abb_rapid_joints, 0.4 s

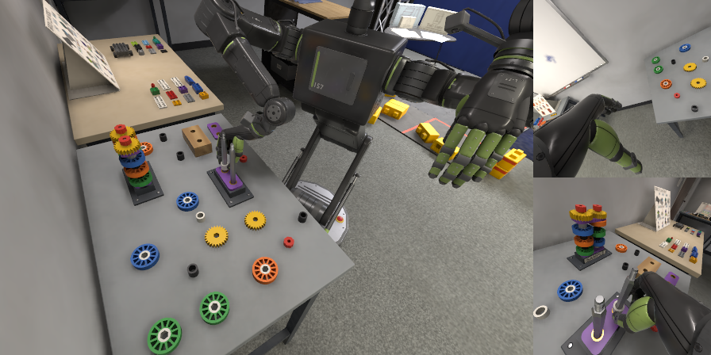R joints 113 12 -124 106 -96 95 7, 479 -128 68, 41 -2 -91, -3 -100 0, 8, tips 15 31 124, 15 63 125, 7 43 67, -10 40 60, -20 38 54. L joints 117 71 -75 112 89 -97 40, 418 328 308, 0 0 -100, -100 0 0, 96, tips 15 12 123, 21 -106 124, 4 -106 125, -13 -107 122, -28 -104 102. Torso joints 338. Base. Camera 874 250 565, -60 -36 -71, -57 82 7
T_ROB_R: MoveAbsJ [113.4,12.0,-123.7,105.7,-95.7,95.3,7.4], vmax, fine, tool0;
T_ROB_R: g_MoveTo 7.9;
T_ROB_R: Set_thumb [15.1,30.5,124.2];
T_ROB_R: Set_index [15.3,63.4,125.5];
T_ROB_R: Set_middle [6.7,43.4,67.5];
T_ROB_R: Set_ring [-9.7,39.5,59.6];
T_ROB_R: Set_little [-20.3,38.2,54.2];
T_ROB_L: MoveAbsJ [117.2,71.3,-74.7,111.8,89.4,-96.7,40.1], vmax, fine, tool0;
T_ROB_L: g_MoveTo 96.0;
T_ROB_L: Set_thumb [15.1,12.0,123.1];
T_ROB_L: Set_index [21.1,-105.6,124.2];
T_ROB_L: Set_middle [4.0,-106.2,125.3];
T_ROB_L: Set_ring [-12.5,-106.9,121.5];
T_ROB_L: Set_little [-28.1,-104.4,102.2];
Set_torso [338.3];
Set_base [0.0,0.0,0.0];

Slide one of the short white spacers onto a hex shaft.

T_ROB_R: MoveAbsJ [111.6,12.0,-123.7,105.4,-97.1,95.1,8.0], vmax, fine, tool0;
T_ROB_R: g_MoveTo 0.0;
T_ROB_R: Set_thumb [15.1,37.7,122.4];
T_ROB_R: Set_index [16.2,57.3,124.0];
T_ROB_R: Set_middle [6.6,43.3,67.3];
T_ROB_R: Set_ring [-10.0,39.8,60.0];
T_ROB_R: Set_little [-19.9,38.8,54.3];
T_ROB_L: MoveAbsJ [117.2,71.3,-74.7,111.8,89.5,-96.8,40.1], vmax, fine, tool0;
